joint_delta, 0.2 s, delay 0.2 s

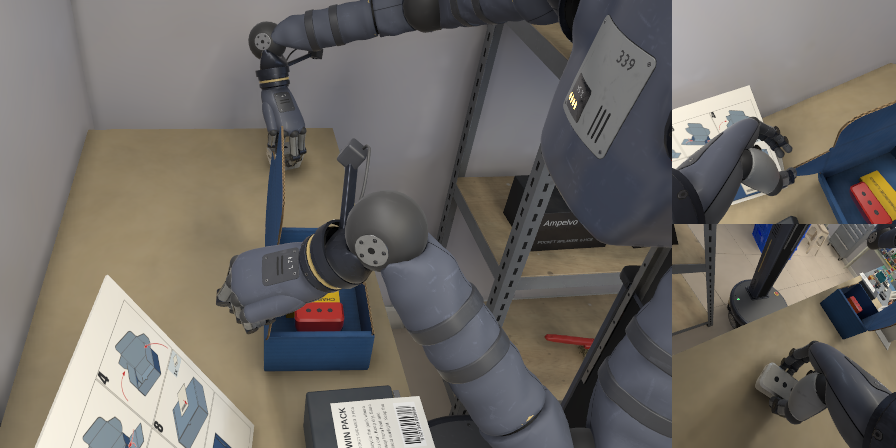R joints 43 56 -55 54 96 -86 -130, 456 -489 36, 10 -15 -98, -46 87 -18, 34, tips 15 21 124, 23 71 125, 6 70 125, -10 40 62, -21 39 57. L joints 13 14 -19 127 18 -91 41, 475 94 205, 2 -38 -92, -100 -6 0, 22, tips 15 -28 124, 24 -65 125, 6 -66 126, -10 -40 66, -21 -39 60. Torso joints 793. Base. Camera 457 594 723, -9 -78 -63, -100 4 8

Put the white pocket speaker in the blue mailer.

R516524483533518495519485t501522495i499488497m500488496r500500496l500500497 L498501500500500502500501t500500500i500500500m500500500r499500500l500500500 T501 B500500500
